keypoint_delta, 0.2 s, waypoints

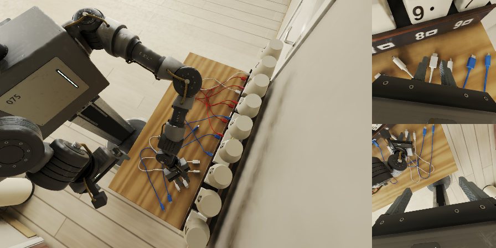R -252 518 37, 0 100 0, -67 0 -74, 110. L -46 851 13, 32 79 -53, -86 0 -52, 29. Camera 1728, -4 94 34, 100 4 0

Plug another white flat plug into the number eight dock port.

R500500501 L500509500500500500500500500
